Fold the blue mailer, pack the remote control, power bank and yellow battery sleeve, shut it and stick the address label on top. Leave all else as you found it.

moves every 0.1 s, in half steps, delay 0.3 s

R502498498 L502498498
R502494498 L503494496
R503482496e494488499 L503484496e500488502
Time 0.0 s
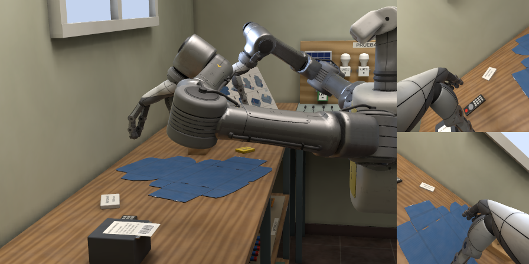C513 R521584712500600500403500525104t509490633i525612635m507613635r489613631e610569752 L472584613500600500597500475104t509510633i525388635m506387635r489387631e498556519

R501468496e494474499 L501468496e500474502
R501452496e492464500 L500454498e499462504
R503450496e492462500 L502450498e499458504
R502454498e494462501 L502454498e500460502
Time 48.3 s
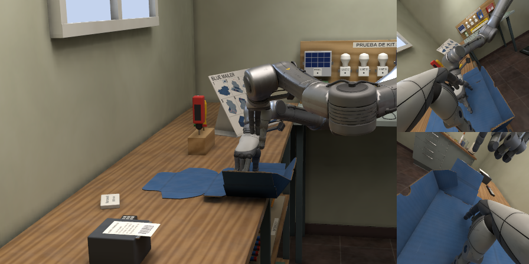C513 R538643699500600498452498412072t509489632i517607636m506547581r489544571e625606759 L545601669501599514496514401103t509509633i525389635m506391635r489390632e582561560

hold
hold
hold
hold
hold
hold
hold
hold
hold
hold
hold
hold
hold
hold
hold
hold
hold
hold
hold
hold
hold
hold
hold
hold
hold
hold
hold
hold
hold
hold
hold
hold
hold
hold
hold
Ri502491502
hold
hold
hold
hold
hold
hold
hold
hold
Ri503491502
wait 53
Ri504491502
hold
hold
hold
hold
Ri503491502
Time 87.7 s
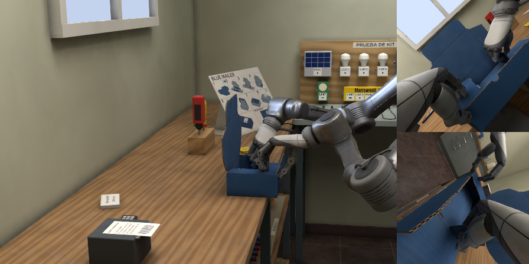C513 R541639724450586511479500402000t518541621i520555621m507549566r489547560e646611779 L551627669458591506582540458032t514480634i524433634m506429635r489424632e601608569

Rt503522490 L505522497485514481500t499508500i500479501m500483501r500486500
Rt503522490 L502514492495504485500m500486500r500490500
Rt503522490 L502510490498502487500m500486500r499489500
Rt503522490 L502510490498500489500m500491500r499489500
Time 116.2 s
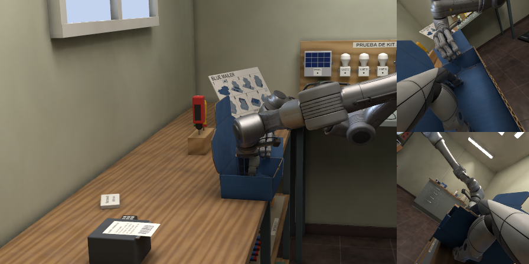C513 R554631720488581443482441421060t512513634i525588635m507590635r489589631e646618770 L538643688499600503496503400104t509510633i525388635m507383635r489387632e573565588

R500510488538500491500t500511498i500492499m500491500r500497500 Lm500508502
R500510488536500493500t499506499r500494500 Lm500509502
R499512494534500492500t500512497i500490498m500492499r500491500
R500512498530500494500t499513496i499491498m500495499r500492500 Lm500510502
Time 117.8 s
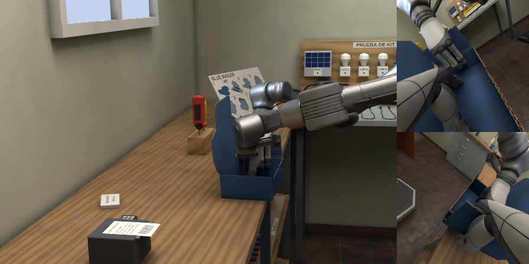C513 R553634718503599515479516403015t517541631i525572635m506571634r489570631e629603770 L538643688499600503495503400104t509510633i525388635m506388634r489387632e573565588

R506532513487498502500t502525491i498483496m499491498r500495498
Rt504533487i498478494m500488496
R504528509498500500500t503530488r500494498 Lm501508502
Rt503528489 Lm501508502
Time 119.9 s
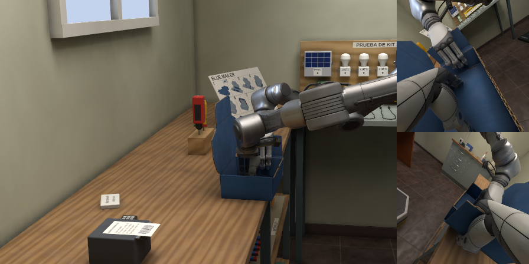C513 R553636720499600499481499402021t517540632i525578636m507576636r489575632e635606773 L538642688499600503495503400104t509508633i525388635m507388635r489387632e573565588

Rt502525489
Rt502525489
Rt502525489
Rt502525489 Lm501503501
Rt502525489
Rt502525489
Rt502525489
Rt502525489 Lm501503502
Rt502525489
Rt502525489
Rt502525489
Rt502525489 Lm501502501
R504530509t502519493i499482496m499490497r500496499
R505526507500502498500t500507498i500494499m500496499r500499500
R505520505500506498500t500499500i500501500m501500500r500501500
R506512501500506498500m501500500 Lm500502501
R507506497500506498500t500501500m500499500
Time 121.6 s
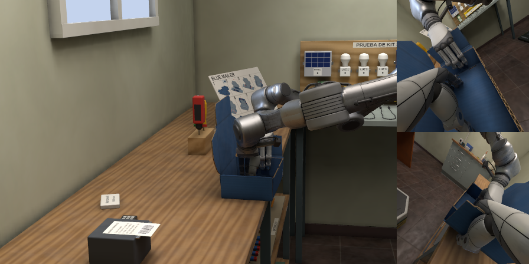C513 R553636720499600499480499402022t517540632i525579636m507577636r489575632e635606773 L538642688499600503496503400104t509508633i525388635m507388636r489387632e573565588

R505498495502506498500t500502500i500499500m499500500r500500499 Lm500501501
R505494493502506500500t500500499i500502500m499502500r500502500 Lm500500501
R505490493500506502500t499491500i500505499m500505499r500506500
R505486493498506502500t499491501i500500499m500500499r500501500
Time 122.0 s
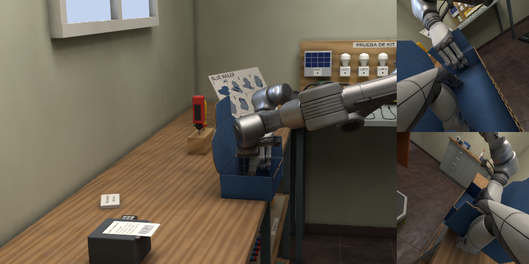C513 R554636720500600499476499403029t516535633i525581636m507579636r489578632e636607773 L538642688499600504496503400104t509509633i525388635m507389635r489387632e573565588

R504476499489506504500t498487501i500501499m500501499r500502500 Lm499499501
R503464505480506508500t497485501i500503500m500503500r500503500e518514503
R506458513472508509500t497481500i500507500m500508500r500508500
R508456520469508510500t498489500i500507500m500508500r500508500
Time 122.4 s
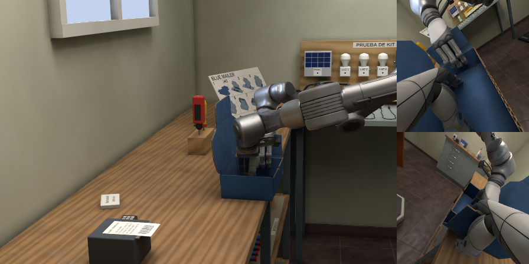C513 R554634719500600499473499404038t515528633i525583635m507582636r488581632e636607774 L538642688499600503496503400104t509509633i525388635m507389635r489387632e573565588

R510454533467510512500t499497500i500503500m500504500 Lm499499501
R512452543467510512500 L505516497
R514454552467512512500i500498500 L504508493m499498501
R518458554469514512500 L505500485496502497500
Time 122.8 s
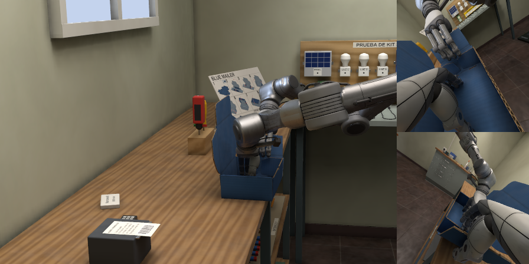C513 R555625721492598480468478408063t512511633i525590635m507589636r488589632e642610776 L538642688499600503495503400104t509508633i525388635m507388635r489387632e573565588

R521462559469514512500i500499500 L505502476496506497500m500499501
R524464562471514513500 L504506470496508499500
R526484566478512510500 L503516474m501503501
R525508570484510507500 L505526485m501506501
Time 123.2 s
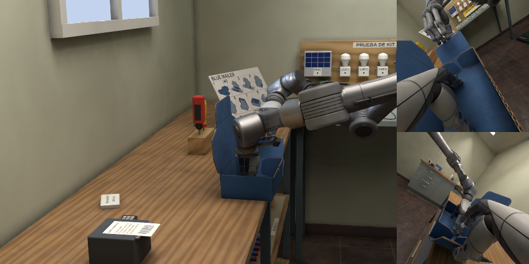C513 R557616729483591462464458417060t512512634i525589635m507589636r488590632e652614780 L538642687500600503495503400103t509506634i525388635m506385636r489387632e573564587

R524524574487510506500 L504528493m501507501
R522528574489510506500 Lm501508501
R522528574489510506500 Lm501509502
R519522567491508506500 Lm501510502
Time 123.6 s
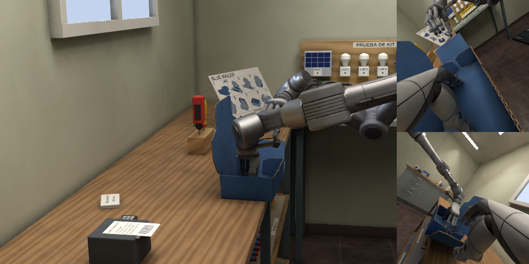C513 R562612743472582450461442428060t512513634i525589635m507589636r488590632e663618783 L538642684499600502491502400104t509505634i525388635m506382635r489387632e573565585

R514514542
R506506513498502500500 Lm501511502
Lt500499500m501512503
R497498495 Lm501513503
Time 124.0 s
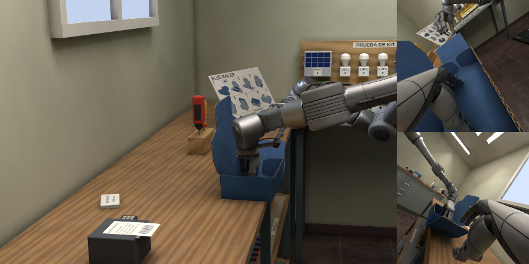C513 R567617759464575445459434437060t512513634i525589635m507589636r488590632e672620784 L538643684499600502491502400104t509507633i525388635m506383634r489387632e573565585

hold
Lm501514503
R497500495 Lm501515503
Lm501516503
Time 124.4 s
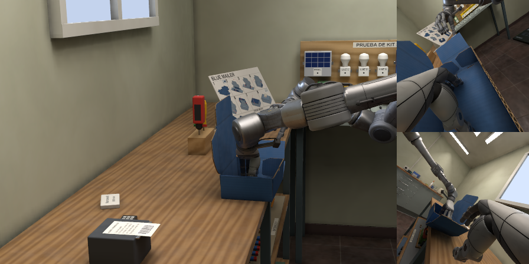C513 R567618760464575444459434437060t512513634i525589635m507589636r488590632e673620784 L538643684499600502492502400104t509507633i525388635m506383634r489387632e573565585

Lm501516503
Lm501517502
Lm501518502
hold
R498516489500502500500 Lm501519503
R498546477500508502500 Lm501518503
R496566460498512502500 Lm501517503
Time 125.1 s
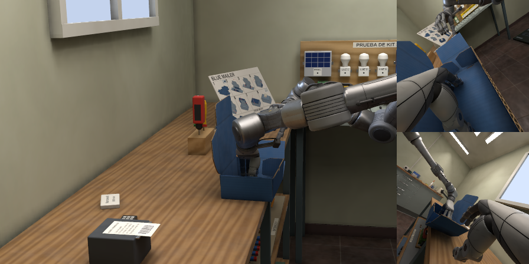C513 R567618760464575445459434437060t512513634i525589635m507589636r488590632e672620784 L538643685499600503492502400104t509508633i525388635m506384634r489387632e573565585

R490564445497512504500
R483542433497506504500e500536447
R476516426495498503500
R472490425495490503500 Lm500513502
